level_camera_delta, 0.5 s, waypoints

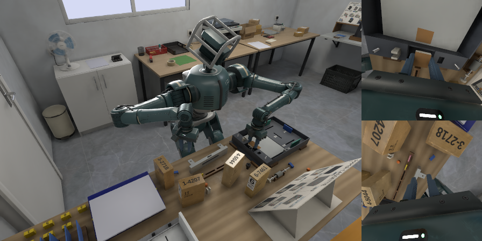R 10 685 676, 0 100 0, -94 0 33, 26. L 402 816 837, 1 100 0, 51 -1 -86, 36. Base. Camera 1673, -1 61 79, 100 2 0

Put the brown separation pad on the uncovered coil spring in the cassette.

R500500500 L499504499500500500464 B500500500
